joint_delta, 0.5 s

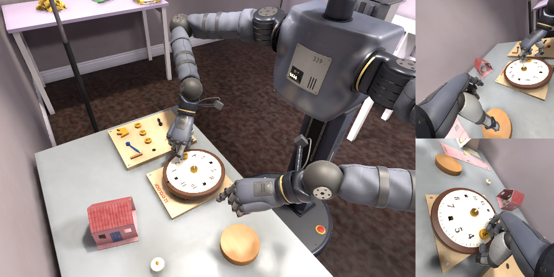R joints 75 58 -101 123 43 -46 47, 460 -155 44, 0 0 -100, 82 58 0, 19, tips 17 23 106, 17 71 108, 7 44 71, -10 41 62, -22 40 56. L joints 93 67 -105 120 82 -31 21, 487 161 155, -1 -28 -96, -79 60 -16, 65, tips 15 7 124, 15 -102 125, 6 -44 74, -10 -40 66, -22 -39 59. Torso joints 655. Base. Camera 786 429 726, -43 -60 -68, -82 57 1

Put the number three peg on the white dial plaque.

R470510495496467519507498t500501500i500498500m500500503r500500503l501500504 L500497500498500500501501t500500500i500500500m500500500r500500500l500500500 B500500500
